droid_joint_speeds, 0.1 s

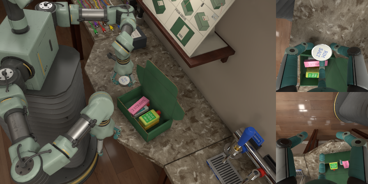R joints 90 62 -78 122 -128 126 106, 402 -305 140, 0 0 -100, -1 100 0, 87, tips 0 -52 147, 45 26 147, -44 26 147. L joints 87 19 -81 110 -140 130 128, 438 51 109, 4 8 -100, 9 99 9, 53, tips 0 34 146, 30 -17 146, -30 -17 146. Torso joints 314. Base. Camera 529 -802 1075, -1 63 -77, 99 10 7

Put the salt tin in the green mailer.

[0.00, 0.00, 0.00, 0.00, 0.00, 0.00, 0.01, 0.38, 0.000, 0.000, 0.000, 0.000, 0.000, 0.000, 0.000, 0.000, 0.000, 0.00, -0.36, 0.01, -0.72, 0.03, -0.20, -0.23, 0.73, 0.000, 0.000, 0.000, 0.000, 0.000, 0.000, 0.000, 0.000, 0.000, 0.000, 0.000, 0.000, 0.00]
